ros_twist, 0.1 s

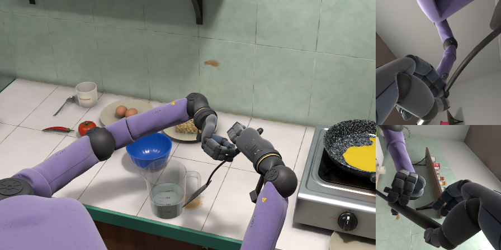R 654 126 352, 55 73 -41, -47 68 57, 34, tips 17 17 105, 26 66 106, 7 66 106. L 629 167 291, 49 -84 -23, 80 54 -27, 11, tips 17 -26 105, 26 -53 106, 7 -53 106. Camera 56 -820 1181, 34 74 -57, 90 -44 -3

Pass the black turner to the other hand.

right_twist: {linear: {x: 0.031, y: 0.041, z: -0.019}, angular: {x: 0.00, y: 0.00, z: 0.00}}
right_gripper: {position: 0.022}
right_thumb: {thumb_x: 0.012, thumb_y: 0.120, thumb_z: -0.020}
right_index: {index_x: 0.000, index_y: -0.093, index_z: -0.020}
right_middle: {middle_x: 0.000, middle_y: -0.053, middle_z: -0.010}
left_twist: {linear: {x: 0.000, y: 0.000, z: 0.000}, angular: {x: 0.00, y: 0.00, z: 0.00}}
left_gripper: {position: 0.000}
left_thumb: {thumb_x: 0.000, thumb_y: 0.000, thumb_z: 0.000}
left_index: {index_x: 0.000, index_y: 0.000, index_z: 0.000}
left_middle: {middle_x: 0.000, middle_y: 0.000, middle_z: 0.000}
